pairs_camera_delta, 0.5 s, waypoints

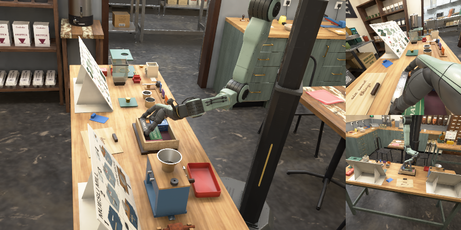R -125 41 1517, -76 63 15, -26 -51 82, 74, tips 19 -7 149, 19 118 150, 8 54 76, -13 51 67. Base. Camera 883, 11 -86 -50

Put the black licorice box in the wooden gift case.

position x=-1 y=+12 z=+8 grip=+1 thumb thumb_x=+0 thumb_y=-1 thumb_z=+0 index index_x=+0 index_y=+1 index_z=+0 middle middle_x=+0 middle_y=+0 middle_z=+0 ring ring_x=+0 ring_y=+0 ring_z=+0 | base forward=+0 left=+0 turn_left=+0.0
